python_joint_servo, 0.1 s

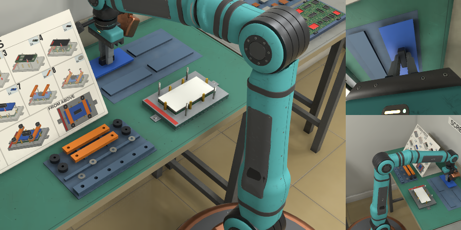R joints -12 3 105 0 72 94, 661 126 30, 0 0 -100, 99 14 0, 18. Camera -451 742 984, 57 -46 -68, -58 -81 6
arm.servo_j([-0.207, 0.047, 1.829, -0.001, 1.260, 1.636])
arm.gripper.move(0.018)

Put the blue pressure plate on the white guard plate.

arm.servo_j([-0.203, 0.019, 1.819, -0.001, 1.297, 1.631])
arm.gripper.move(0.010)
